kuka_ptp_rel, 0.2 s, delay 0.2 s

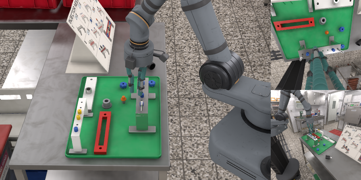R joints -10 4 21 125 -9 35 -79, 527 60 147, 7 1 -100, 97 -25 6, 23. Torso joints 861. Camera -260 906 1090, 53 -56 -63, -74 -67 -3

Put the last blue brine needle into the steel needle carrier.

PTP_REL {A1 -4.31, A2 -0.15, A3 1.23, A4 -1.64, A5 1.20, A6 -2.72, A7 5.73}
GRIP(22.6)
